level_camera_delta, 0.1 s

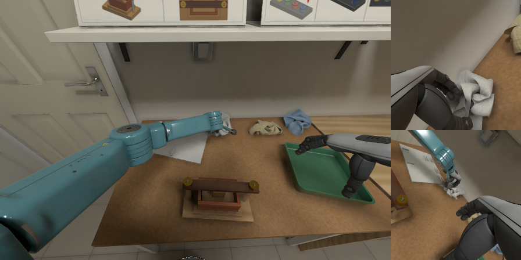R 311 290 169, 0 100 0, -30 0 95, 96, tips 15 -12 123, 21 105 124, 4 107 125. L 124 464 524, 8 96 28, -26 29 -92, 47, tips 15 -16 124, 21 -78 125, 4 -78 125. Base. Head 11 43. Camera 517, 0 68 73, 100 0 0

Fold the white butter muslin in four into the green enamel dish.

R500500500t500500500i500500500m500500500 L502513504503500499501t500500500i500500500m500500500 B500500500
